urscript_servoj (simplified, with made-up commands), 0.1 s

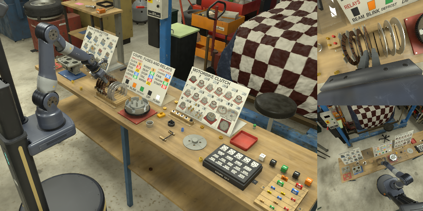R joints -9 20 109 -12 22 20, 504 54 146, 50 0 -87, -1 -100 0, 12. Torso joints 528. Base. Camera -509 -1438 1099, 60 59 -55, 70 -72 0
servoj([-0.1589, 0.3498, 1.9072, -0.2145, 0.3782, 0.3447])
rq_move(228)
set_torso([0.528])
set_base([0.000, 0.000, 0.0000])

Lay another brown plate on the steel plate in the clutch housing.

servoj([-0.1604, 0.3520, 1.9058, -0.2172, 0.3777, 0.3485])
rq_move(254)
set_base([0.000, 0.000, 0.0001])
